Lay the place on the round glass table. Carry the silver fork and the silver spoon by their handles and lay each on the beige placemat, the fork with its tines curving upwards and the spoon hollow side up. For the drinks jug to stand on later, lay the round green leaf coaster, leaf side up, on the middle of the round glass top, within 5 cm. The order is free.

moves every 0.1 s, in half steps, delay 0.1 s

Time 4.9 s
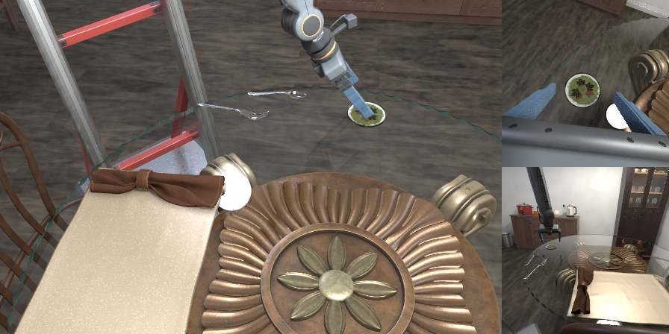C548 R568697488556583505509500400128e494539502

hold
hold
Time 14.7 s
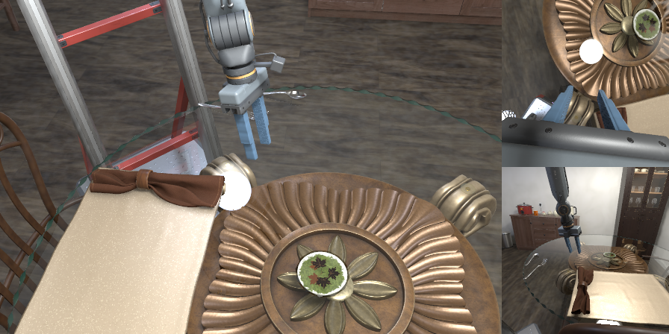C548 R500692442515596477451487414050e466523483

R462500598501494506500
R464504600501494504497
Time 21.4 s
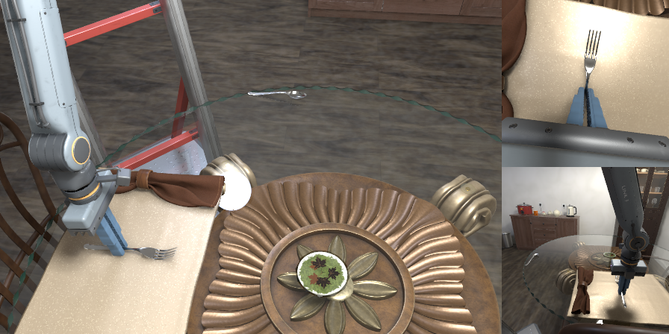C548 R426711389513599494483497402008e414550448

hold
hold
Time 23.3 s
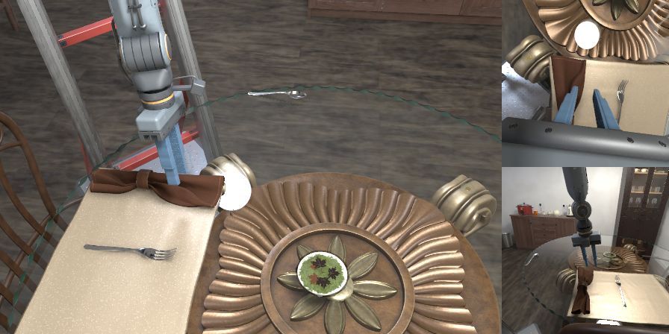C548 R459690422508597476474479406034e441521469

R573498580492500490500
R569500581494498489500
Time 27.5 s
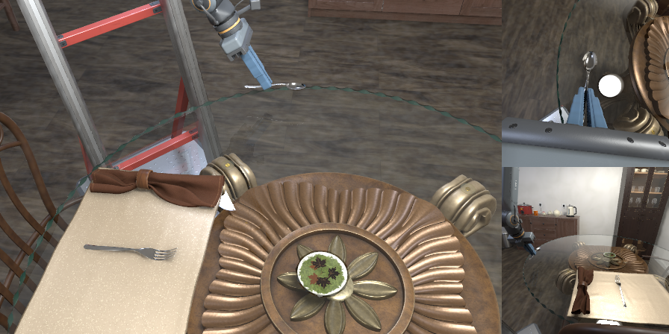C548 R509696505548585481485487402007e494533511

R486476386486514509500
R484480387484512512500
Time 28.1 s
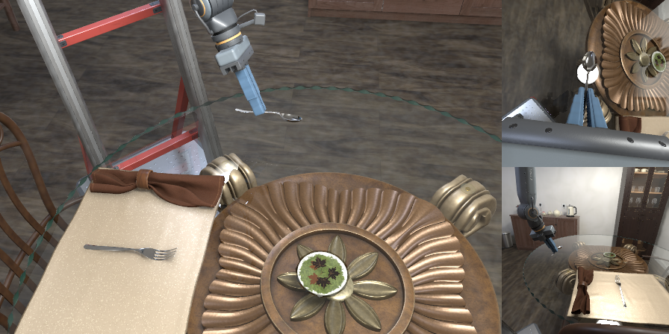C548 R503690468534587464477470407007e478523496

R466494393495508515500
R465496395497508515500
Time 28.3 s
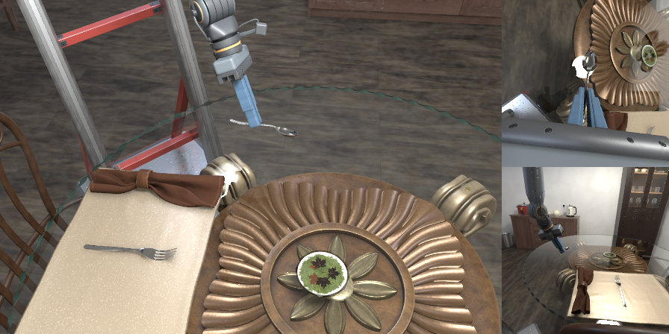C548 R499689456528588461476467409007e473521491

R459498396501508514500
R456500399503506512500
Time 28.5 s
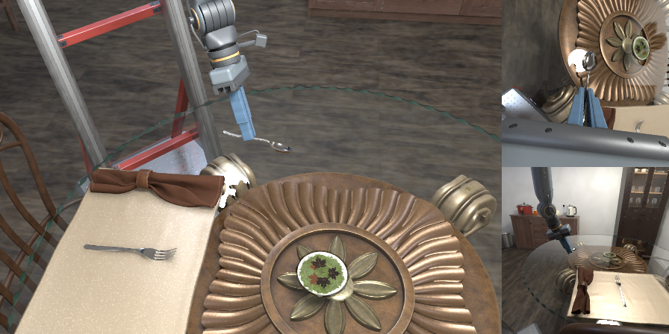C548 R495689445522589461476466409007e468521487

R450500400504506509500
R447500405506506507500
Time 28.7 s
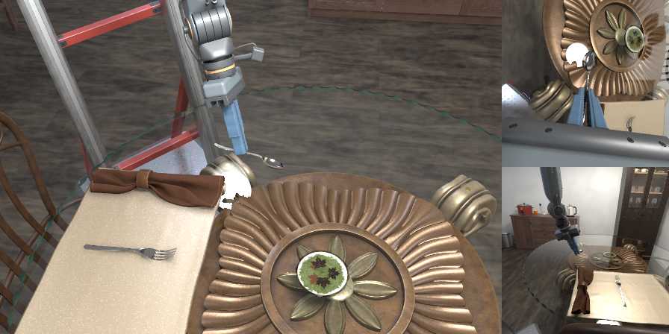C548 R490689433517591462475466409007e463522482

R443500408508504507500
R440502411507504505500
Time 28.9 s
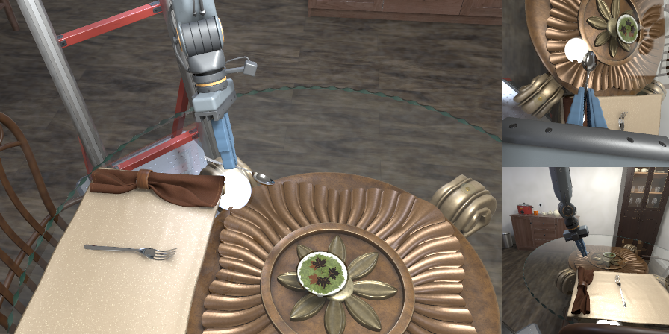C548 R484689423514592464474468409007e458522477

R434502414508502500500
R431500419510500500500
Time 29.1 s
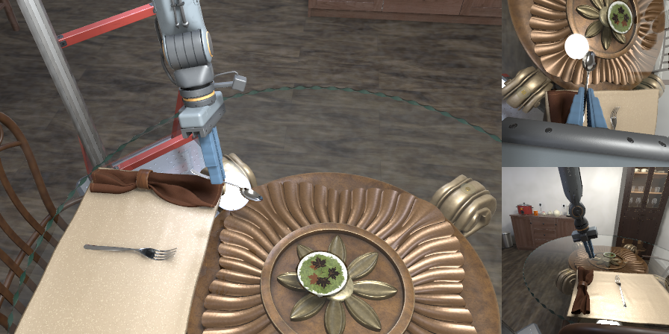C548 R477690413512594467474471408007e452524472

R428500424512500497500
R427502430511498495500
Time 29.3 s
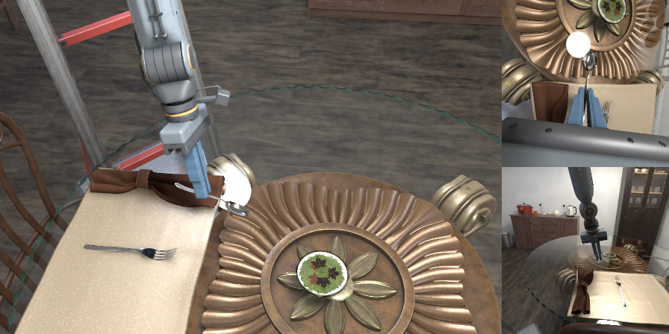C548 R470690404513595471474475407007e445526467

R425502437510496492500
R426500440510494490500
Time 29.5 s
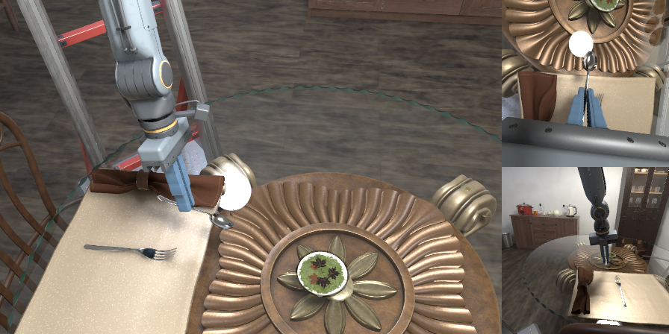C548 R461690397515596476474480405007e438528463

R422500443509492486500
R421498448506490482500
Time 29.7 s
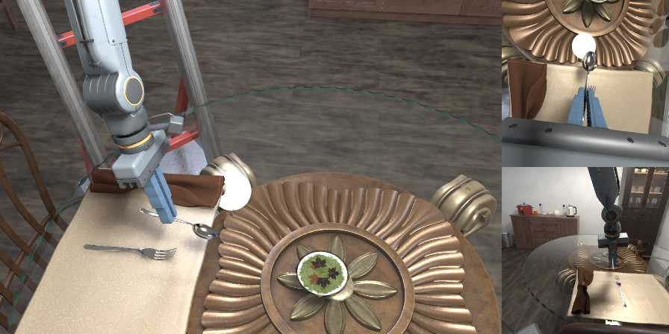C548 R453690391520596480476485404007e430530459

R420498450503488477500
R421500450500488473500
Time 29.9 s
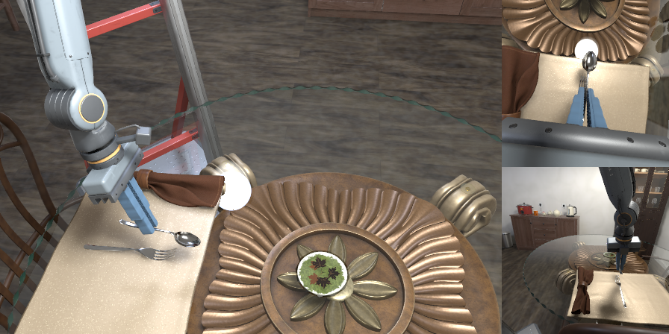C548 R444690385528595484479490403007e421534456

R421508448494490473500
R427520446491492477500
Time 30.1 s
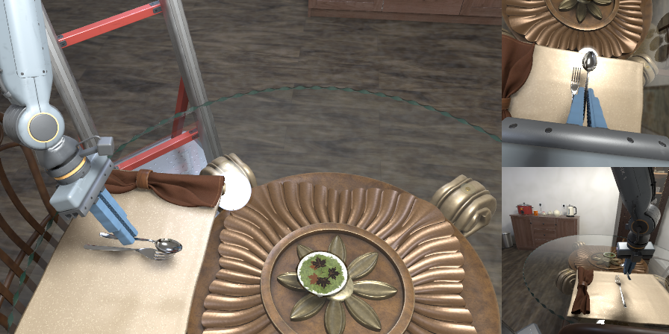C548 R436690379539591485482492402007e411538453

R441546454493498485500
R459568462496500493500
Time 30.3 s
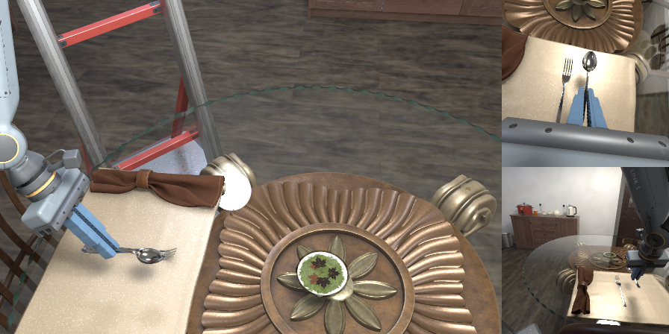C548 R428693374546587484484490402007e402545450

R476568476
R489556488
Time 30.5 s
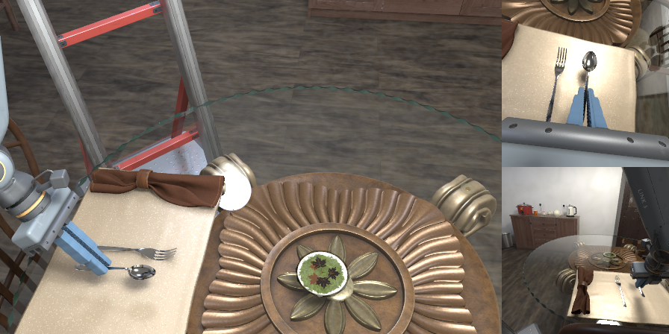C548 R424702370548586483484490402007e398554447

R497538495498502500500
R500524498
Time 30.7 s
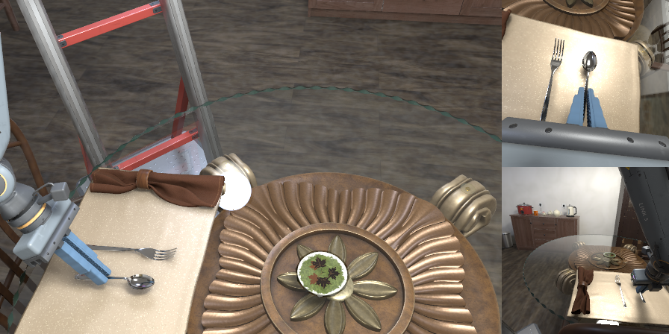C548 R423707369548586483484490402007e397560445

R500512500
hold
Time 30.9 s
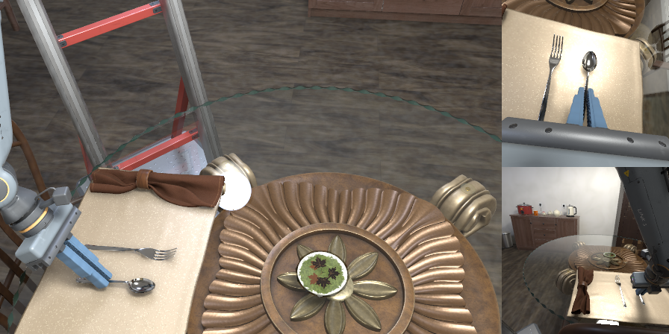C548 R423709369548586482483489402007e397563445

hold
R500498500
R500498500502500500526
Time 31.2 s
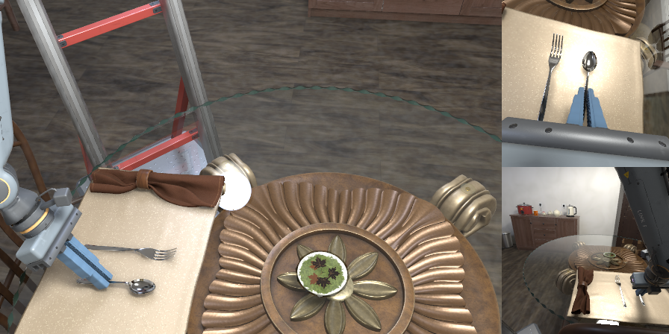C548 R423709369548586482483489402007e397563444

hold
hold
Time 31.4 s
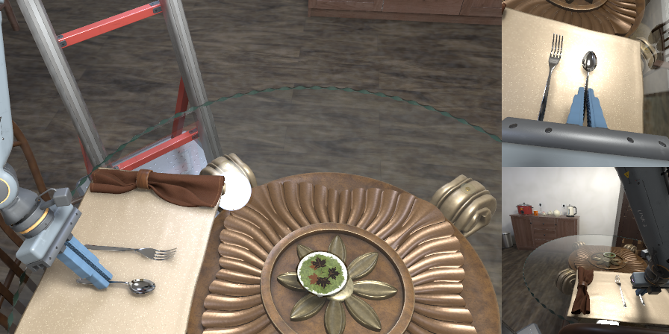C548 R423709369548586483483490402007e397563444

hold
hold
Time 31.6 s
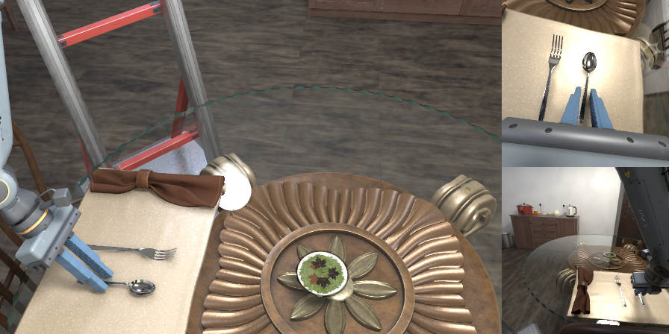C548 R423709369548586483483490402030e397563444

hold
R500498500
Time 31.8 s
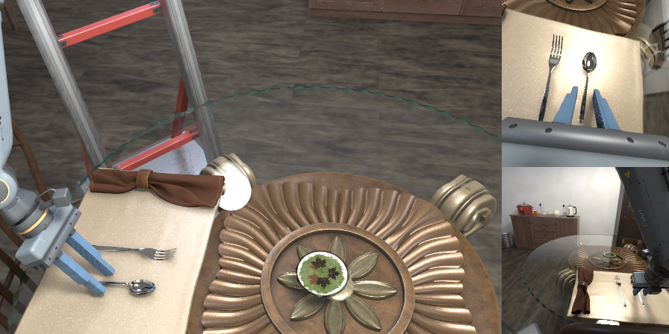C548 R423709369548586483483490402033e397563444

R495486503
R489468505
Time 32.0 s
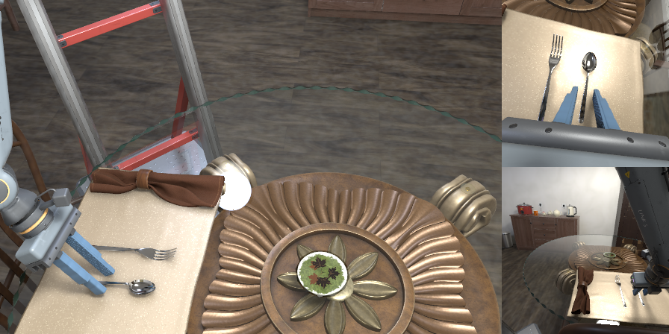C548 R423709369548586483483490402033e397563444

R483446506500500500503
R477432509500500500528
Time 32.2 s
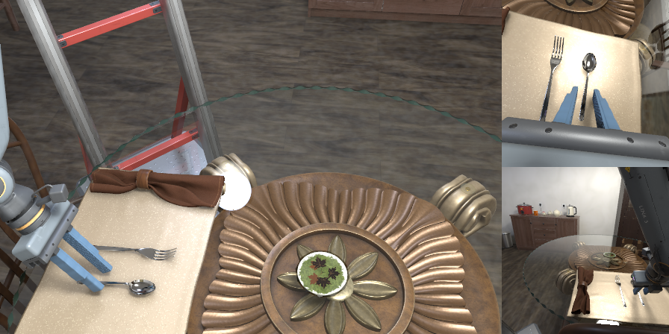C548 R422706369548586483483490402033e396560445

R473422510
R472418510500500500533
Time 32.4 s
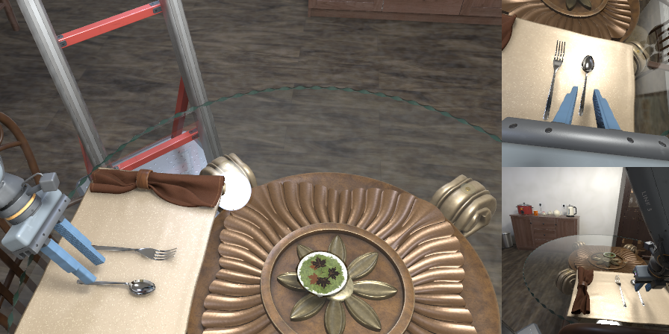C548 R420698370548586482483490402043e395554447

R475422509
R477432509
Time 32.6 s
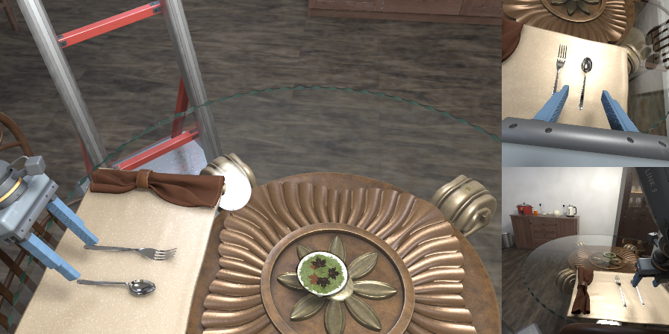C548 R416689371548586482483489402076e393546450

R483450506
R489464505
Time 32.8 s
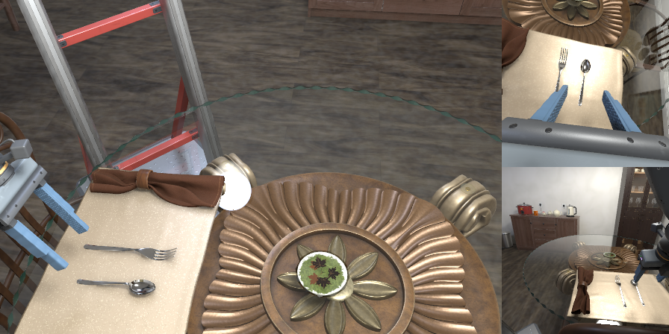C548 R414682372548586482483489402076e392540453

R495482503
hold
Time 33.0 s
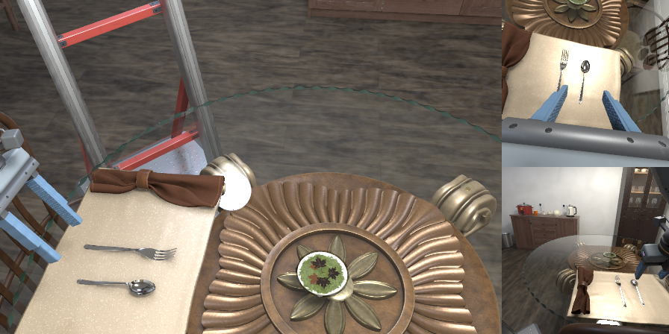C548 R413678373548586482483489402076e392537455

hold
hold
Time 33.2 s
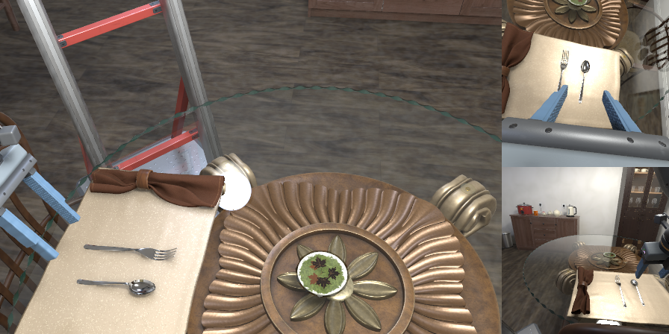C548 R412677373548586482483489402076e392537455

hold
hold
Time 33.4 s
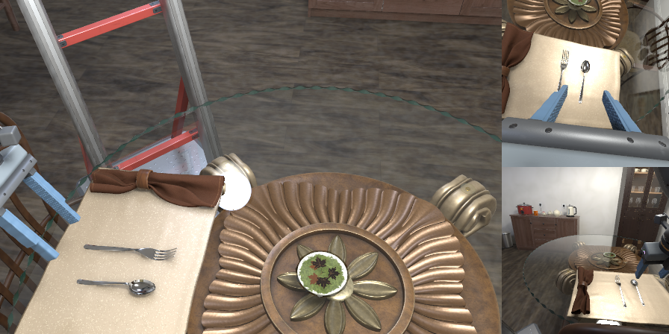C548 R412677373548586482483489402076e392537455

hold
hold
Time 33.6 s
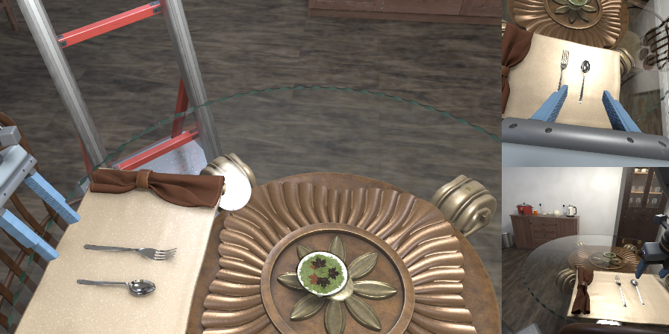C548 R412677373548586482483490402076e392537455

hold
hold
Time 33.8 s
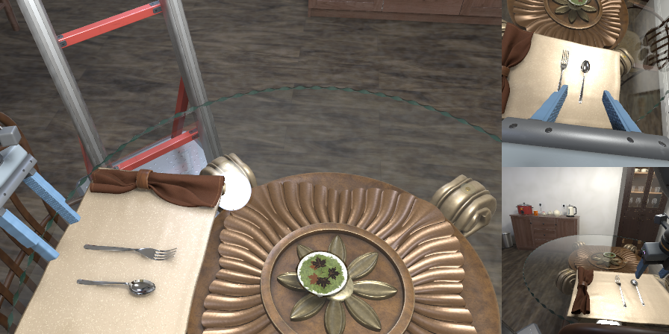C548 R412677373548586482483490402076e392537455

done
